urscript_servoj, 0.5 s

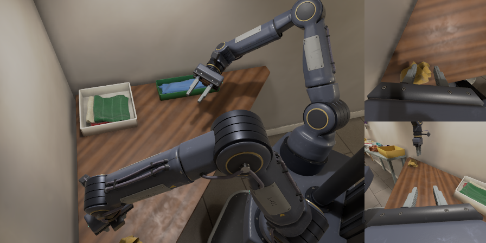R joints 28 39 19 97 46 61 -136, 500 -109 187, 10 94 -32, 99 -5 16, 40. L joints -14 36 -52 88 17 55 -58, 487 395 135, 8 -4 -100, -34 -94 1, 44. Torso joints 459. Base. Camera 233 518 889, 28 -56 -78, -87 -49 4
servoj([0.4888, 0.6800, 0.3314, 1.6910, 0.8065, 1.0636, -2.3770]) # right
rq_move(162) # right
servoj([-0.2441, 0.6243, -0.9115, 1.5393, 0.3040, 0.9649, -1.0144]) # left
rq_move(152) # left
set_torso([0.459])
set_base([0.000, 0.000, 0.0000])

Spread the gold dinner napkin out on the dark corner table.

servoj([0.6337, 0.7777, 0.4123, 1.8033, 0.9895, 1.1526, -2.4893]) # right
servoj([-0.1249, 0.6505, -0.9181, 1.4910, 0.3350, 0.9771, -1.0766]) # left
set_base([0.000, 0.000, 0.0001])
